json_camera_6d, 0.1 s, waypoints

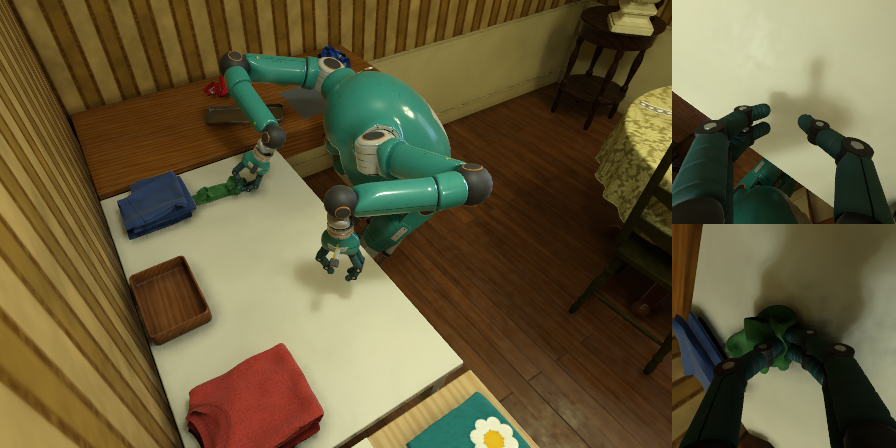R -315 -132 1464, -55 55 63, 83 45 33, 1, tips 0 -9 147, 12 9 147, -12 9 147. L 11 117 1095, 0 70 72, -97 -17 18, 30, tips 0 24 146, 12 -23 146, -12 -23 147. Base. Camera 958, -1 -71 -71
{"right": {"position": [-0.315, -0.132, 1.464], "rotation": [0.099, -0.705, 0.702, 0.831, 0.446, 0.331], "gripper": 0.001, "thumb": [0.000, -0.009, 0.147], "index": [0.012, 0.009, 0.147], "middle": [-0.012, 0.009, 0.147]}, "left": {"position": [0.011, 0.117, 1.095], "rotation": [-0.247, 0.694, -0.677, -0.969, -0.174, 0.175], "gripper": 0.030, "thumb": [0.000, 0.024, 0.146], "index": [0.012, -0.023, 0.146], "middle": [-0.012, -0.023, 0.147]}, "base": [0.000, 0.000, 0.000]}

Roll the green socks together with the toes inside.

{"right": {"position": [-0.314, -0.133, 1.465], "rotation": [0.099, -0.707, 0.701, 0.839, 0.438, 0.324], "gripper": 0.001, "thumb": [0.000, -0.007, 0.146], "index": [0.012, 0.000, 0.146], "middle": [-0.012, 0.001, 0.146]}, "left": {"position": [0.010, 0.117, 1.095], "rotation": [-0.246, 0.694, -0.677, -0.969, -0.173, 0.175], "gripper": 0.030, "thumb": [0.000, 0.024, 0.145], "index": [0.012, -0.023, 0.146], "middle": [-0.012, -0.023, 0.147]}, "base": [0.000, 0.001, 0.000]}
